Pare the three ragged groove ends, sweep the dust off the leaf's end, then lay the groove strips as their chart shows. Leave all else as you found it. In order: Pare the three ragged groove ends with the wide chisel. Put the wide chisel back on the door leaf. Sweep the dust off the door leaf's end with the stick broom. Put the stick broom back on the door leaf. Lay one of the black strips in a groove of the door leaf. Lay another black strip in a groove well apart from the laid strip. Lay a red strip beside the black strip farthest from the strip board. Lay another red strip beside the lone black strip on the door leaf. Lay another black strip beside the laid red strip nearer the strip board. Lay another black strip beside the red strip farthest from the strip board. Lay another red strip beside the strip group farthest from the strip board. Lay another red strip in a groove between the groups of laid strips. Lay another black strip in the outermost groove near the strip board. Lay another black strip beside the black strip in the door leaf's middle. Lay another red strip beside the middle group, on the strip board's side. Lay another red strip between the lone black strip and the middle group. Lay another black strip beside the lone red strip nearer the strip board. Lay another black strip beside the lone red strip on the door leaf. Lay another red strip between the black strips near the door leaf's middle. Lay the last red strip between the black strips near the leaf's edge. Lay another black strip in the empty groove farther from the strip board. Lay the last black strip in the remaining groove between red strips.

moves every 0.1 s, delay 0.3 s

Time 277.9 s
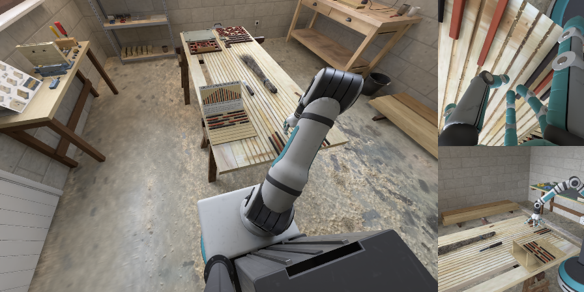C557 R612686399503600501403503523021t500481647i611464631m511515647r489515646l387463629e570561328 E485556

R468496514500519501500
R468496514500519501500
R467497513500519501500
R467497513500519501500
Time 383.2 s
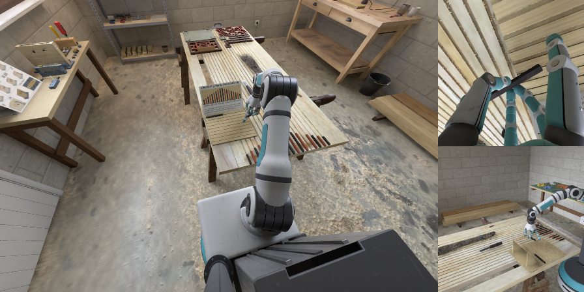C557 R561683438501600501446499584011t500486646i592470644m508511646r492511646l410471645e546575347 E485556

R542502475501482498500
R542502474500482499500
R542501474500482499500
R542501474501482499500
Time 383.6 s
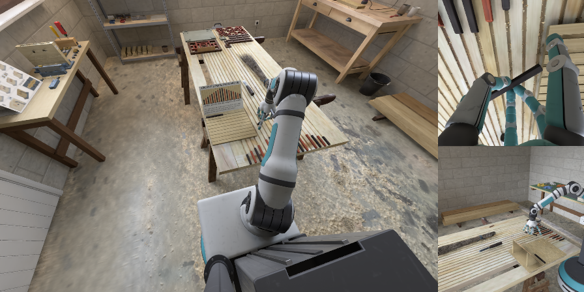C557 R579684427502600503425499567011t500486646i592470644m508511646r492511646l410471645e554568341 E485556

R541501474501482498500
R541502474501482498500
R542502475501482499500
R542501475501482499500
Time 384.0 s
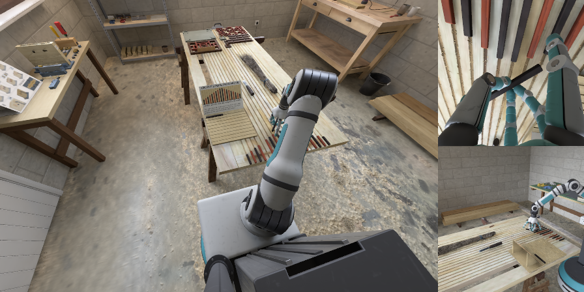C557 R597685416502600505410500544011t500486646i592470644m508511646r492511646l410471645e562565336 E485556

R542502474500482499500
R542501474500482498500
R542501474501482498500
R541502474501482499500
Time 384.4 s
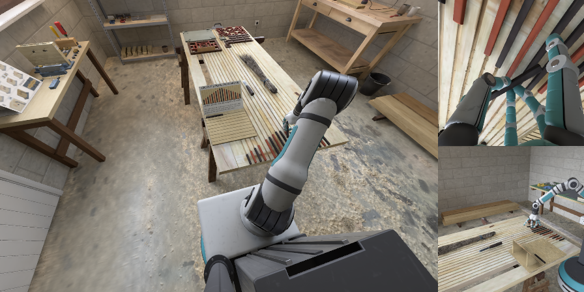C557 R616687405502600507402501517011t500486646i592470644m508511646r492511646l410471645e571564331 E485556

R540503475501483499500
R533505480501485499500
R524507484501489499500
R513507490500494499500m499493496r501493496l501500500
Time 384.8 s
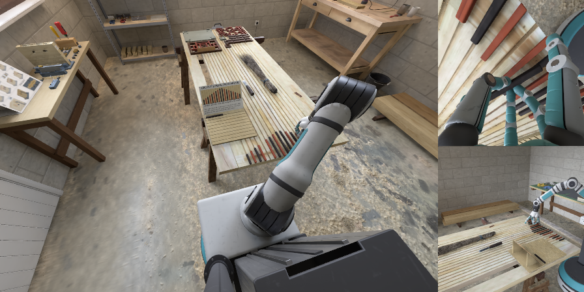C557 R634688394501600508400502490011t500486646i592470644m508511646r492511646l410471645e579565326 E485556

R505506496
R501503499500499499500
hold
hold
